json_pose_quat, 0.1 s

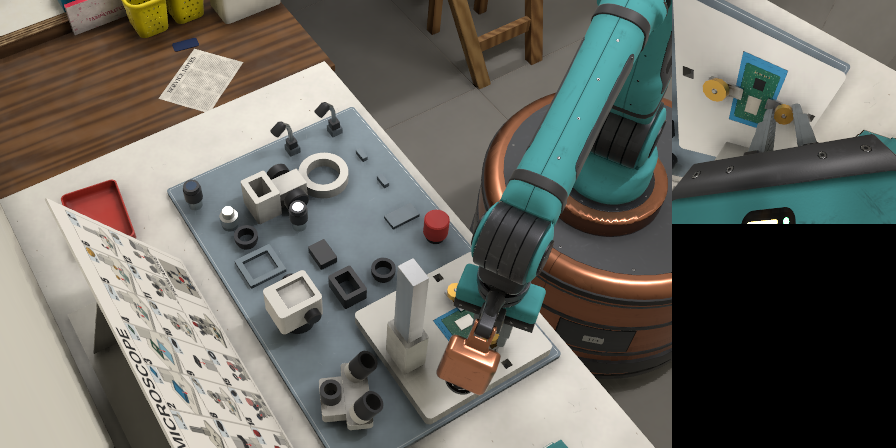R 657 308 53, 0 0 -100, -57 82 0, 25. Camera 1164 743 1183, -30 -51 -80, -85 53 -2
{"arm": {"position": [0.657, 0.308, 0.053], "rotation": [0.000, 0.299, -0.954, -0.002], "gripper": 0.025}}

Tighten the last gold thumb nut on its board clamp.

{"arm": {"position": [0.656, 0.307, 0.053], "rotation": [-0.001, 0.299, -0.954, 0.002], "gripper": 0.040}}
